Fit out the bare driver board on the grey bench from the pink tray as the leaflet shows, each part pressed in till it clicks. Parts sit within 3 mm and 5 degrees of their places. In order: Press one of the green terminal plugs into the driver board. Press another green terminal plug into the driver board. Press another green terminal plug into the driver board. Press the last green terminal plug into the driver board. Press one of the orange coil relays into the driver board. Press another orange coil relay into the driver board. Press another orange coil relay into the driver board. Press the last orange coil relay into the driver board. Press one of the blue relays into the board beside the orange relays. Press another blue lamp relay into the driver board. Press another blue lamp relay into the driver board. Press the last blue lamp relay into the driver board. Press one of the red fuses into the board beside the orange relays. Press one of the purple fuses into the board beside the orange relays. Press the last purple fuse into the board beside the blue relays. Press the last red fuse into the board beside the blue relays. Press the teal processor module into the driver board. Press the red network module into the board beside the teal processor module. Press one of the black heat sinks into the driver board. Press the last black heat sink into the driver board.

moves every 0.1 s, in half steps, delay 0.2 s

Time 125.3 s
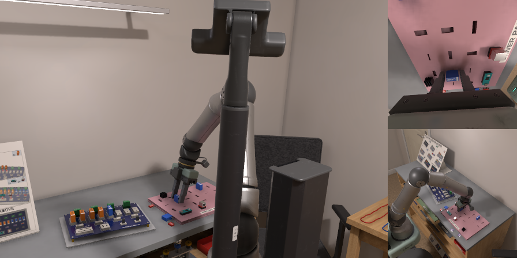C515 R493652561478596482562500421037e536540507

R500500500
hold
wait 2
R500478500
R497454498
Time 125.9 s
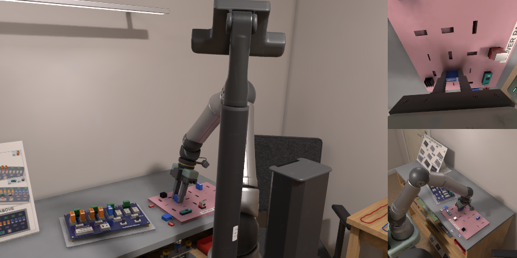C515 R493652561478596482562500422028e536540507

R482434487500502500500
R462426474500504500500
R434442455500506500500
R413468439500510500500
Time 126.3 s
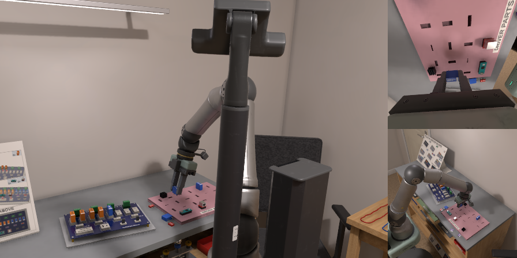C515 R489639558478596483561500420028e535535498

R403488432500512500500
R399496428499512502500e478494476
R396500429499514502500e478496483
R399500431502514501500
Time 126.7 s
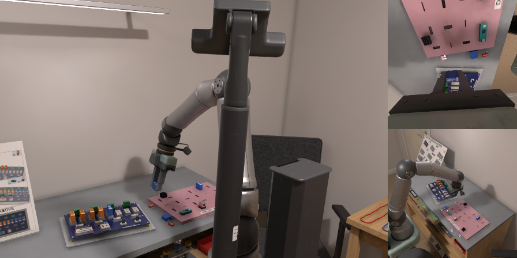C515 R468634543477596485554500416028e529532490

R408508436502510501500
R424518448499508502500
R450532467499506502500
R473542482
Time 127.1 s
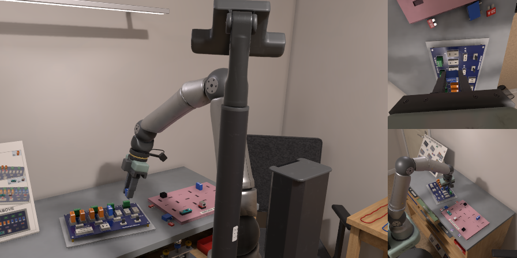C515 R448636529475596487546500411028e522533488

R490534493
R498520499
R502510501500502500500
hold
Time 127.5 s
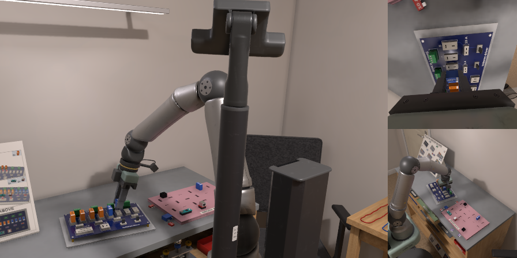C515 R444643527475596487545500411028e519534492

R500502500
hold
hold
hold
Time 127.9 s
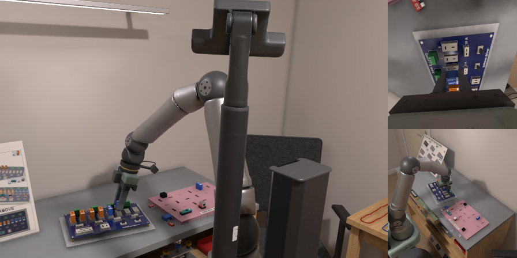C515 R444644527475596488544500410028e519535492

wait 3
R500504500500498500500
R502508501501498498500
R502510501
R500508500
R500512500
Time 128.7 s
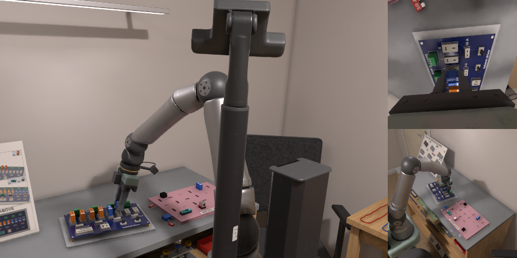C515 R444646527476596488545500411028e518535493

R498518499
R498522499
R498526499
hold
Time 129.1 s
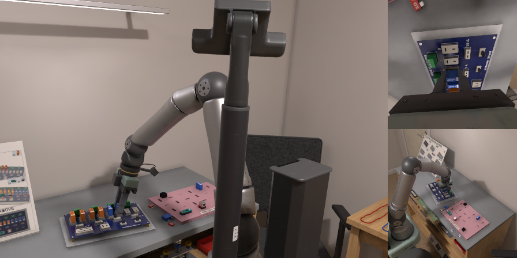C515 R444647527475596488545501411028e518536494

hold
R498512499
R500504500
R500500500
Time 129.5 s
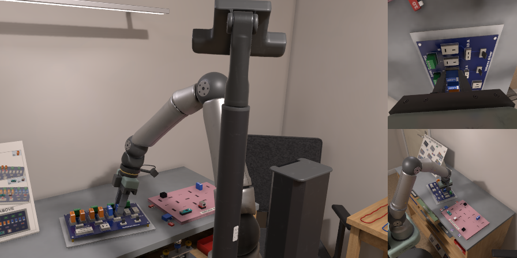C515 R444648527475596488545500411028e518536494

R500498500
hold
hold
R500498500500500500513
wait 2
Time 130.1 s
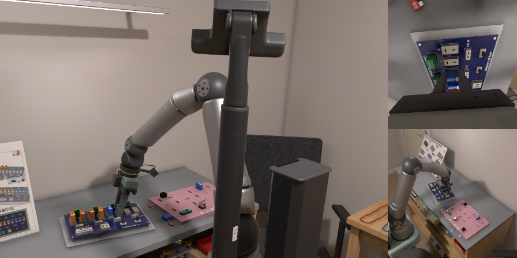C515 R444648527476596488545500411039e517536494

hold
R502490501
R502472501
R510460507
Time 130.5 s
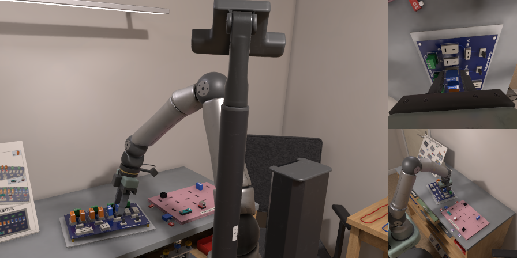C515 R444646527476596488545500411041e518535493

R521458518500498500500
R539470537500496500500
R561486559500494500500e532500511
R579498572500494500500
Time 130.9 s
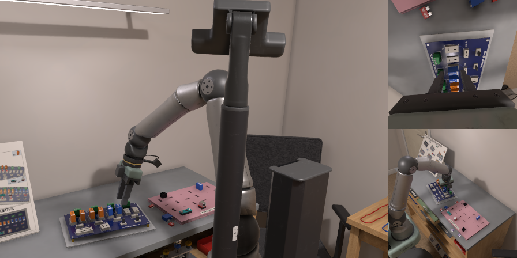C515 R449638532476596488546500411041e522533490

R585500580500494500500
R585500580500492500496
R588502582500492500500
R587502581500494500500
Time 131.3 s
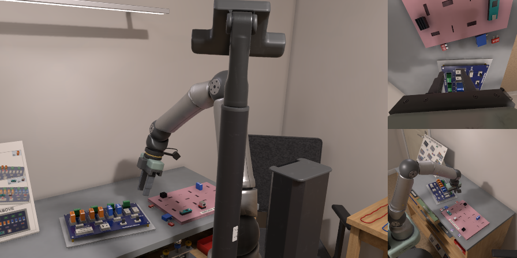C515 R468638549476596487551501414039e528534495

R587500581498494499500
R587500581498492499500e533524545
R586500582500492500500e537526548
R588500582501494498500e533528545
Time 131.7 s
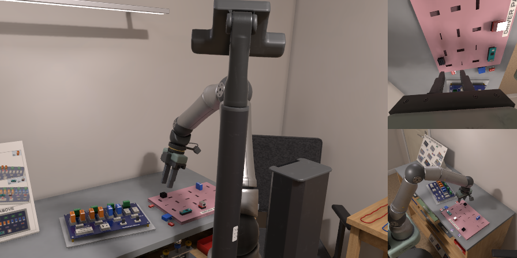C515 R487638567477596484556500417037e535539504

R587502581501494498500
R581504576500494500500
R569508565500494500500
R551516546
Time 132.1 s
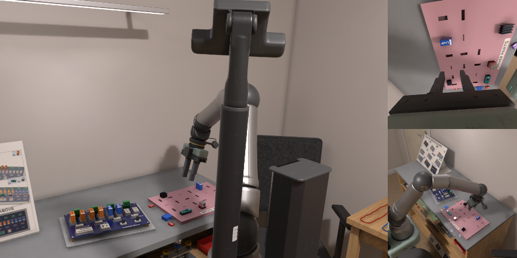C515 R506638585478596483560500420037e542546515

R528526526500498500500
R513526512
R504518505
R500510500
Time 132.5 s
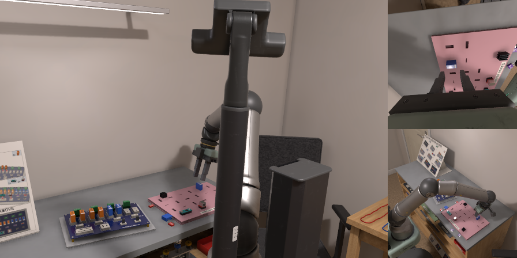C515 R514643592478596482562500421037e545551521

hold
hold
R500500500
hold
hold
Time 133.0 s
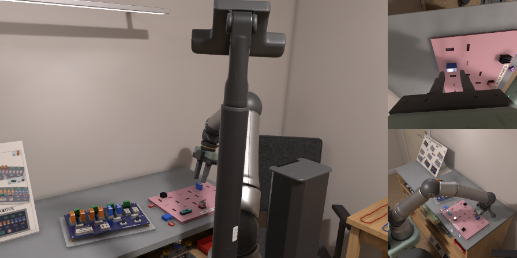C515 R514644592478596483562500421037e545552521

R499512502
R499526502503498500500
R500530503
R500528500
R500522500
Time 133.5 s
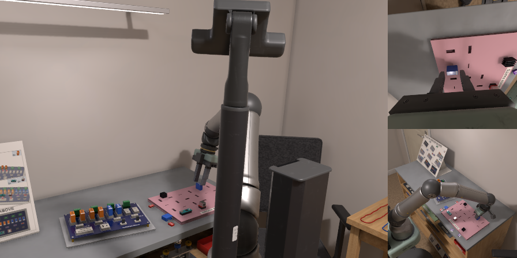C515 R514648592478596484562501422037e545553522

R500514500
R500508500
hold
hold
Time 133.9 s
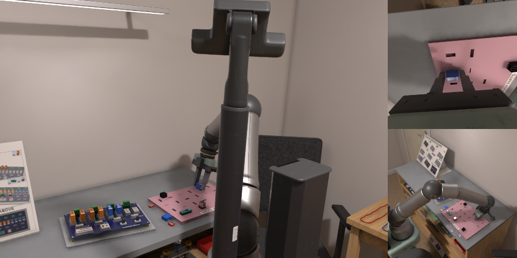C515 R514652592478596484562501422037e545554524

R500500500500500500463
hold
hold
hold
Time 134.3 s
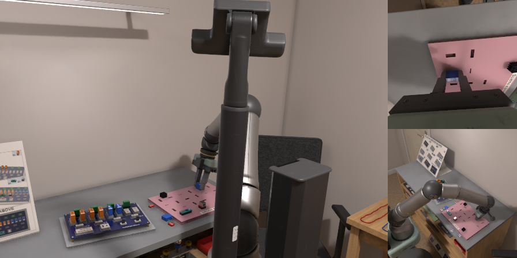C515 R514652592478596484562501422028e545554524

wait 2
R500482500
R500462500
R497442498
R490426490e501476473
R473420472498504499500
